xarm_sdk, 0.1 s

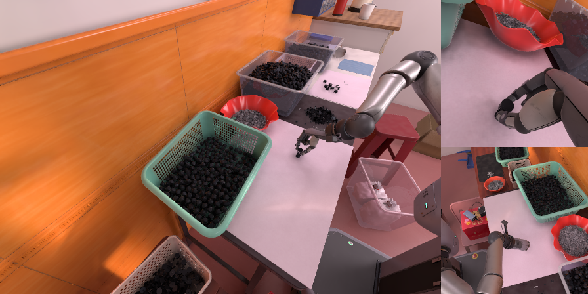R 450 -77 38, 19 32 -93, 85 -53 0, 8, tips 13 24 104, 13 52 106, 5 37 59, -8 34 53. Camera 410 498 556, 40 -58 -71, -82 -57 0
arm.set_servo_cartesian([450.2, -77.4, 37.6, -179.8, -21.9, 58.2])
arm.set_gripper_position(83)
arm.move_thumb(12.6, 24.0, 104.4)
arm.move_index(12.8, 52.0, 105.6)
arm.move_middle(5.2, 36.8, 59.4)
arm.move_ring(-8.4, 33.8, 52.8)

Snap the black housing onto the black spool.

arm.set_servo_cartesian([449.8, -77.6, 47.7, -179.8, -21.9, 58.1])
arm.set_gripper_position(0)
arm.move_thumb(12.7, 26.8, 103.9)
arm.move_index(12.8, 49.5, 105.3)
arm.move_middle(5.1, 36.7, 59.9)
arm.move_ring(-8.4, 33.8, 53.5)
